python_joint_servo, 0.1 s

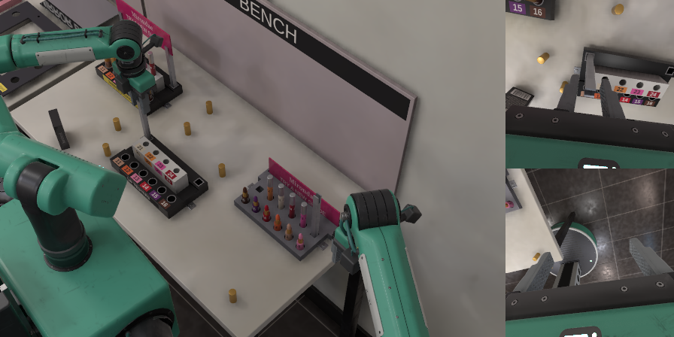R joints 109 62 -86 120 -72 103 -120, 460 -294 282, 0 0 -100, 0 -100 0, 110. L joints 111 84 -106 120 94 -93 40, 444 448 160, 0 0 -100, 7 -100 0, 31. Torso joints 563. Camera -82 -697 1434, 38 50 -78, 78 -63 -3
right.servo_j([1.900, 1.090, -1.501, 2.096, -1.252, 1.803, -2.092])
right.gripper.move(0.110)
left.servo_j([1.941, 1.471, -1.858, 2.093, 1.641, -1.617, 0.691])
left.gripper.move(0.031)
torso.move(0.563)

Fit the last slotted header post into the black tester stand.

left.servo_j([2.005, 1.456, -1.848, 2.083, 1.688, -1.677, 0.699])
